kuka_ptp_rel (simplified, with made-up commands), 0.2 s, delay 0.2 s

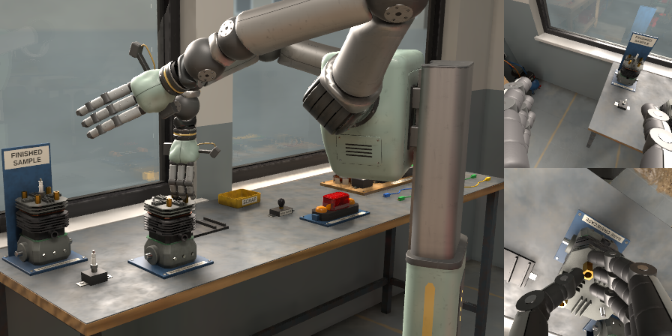R joints 107 10 -113 88 -71 17 67, 551 -32 202, 1 0 -100, -18 98 0, 9, tips 0 -14 144, 23 9 145, 0 13 146, -23 8 145. L joints 42 139 -42 141 -12 0 -146, 470 420 470, 86 -7 -50, -8 -100 0, 126, tips 0 76 145, 23 -74 147, 0 -74 147, -23 -74 147. Torso joints 767. Base. Camera -253 1536 661, 36 -91 -22, -93 -37 1

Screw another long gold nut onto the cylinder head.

R: PTP_REL {A1 0.26, A2 -0.20, A3 -0.60, A4 -0.01, A5 0.47, A6 0.10, A7 12.18}
R: GRIP(9.5)
R: SET_thumb({thumb_x 0.0, thumb_y -4.4, thumb_z 0.2})
R: SET_middle({middle_x 0.0, middle_y 3.9, middle_z 1.0})
R: SET_ring({ring_x 0.0, ring_y 1.1, ring_z 0.0})
L: PTP_REL {A1 -0.07, A2 -0.08, A3 -0.06, A4 0.05, A5 0.03, A6 -0.16, A7 -0.08}
SET_torso({t1 0.9})
